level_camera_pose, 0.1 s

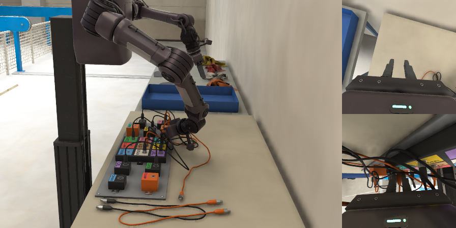R -14 610 1610, -57 49 65, -75 2 -67, 14. L 169 419 1958, 37 93 4, 11 0 -99, 28. Base. Camera 670, 1 31 95, 100 -2 0
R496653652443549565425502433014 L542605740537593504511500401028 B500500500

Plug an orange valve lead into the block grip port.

R496654653443550565425502433000
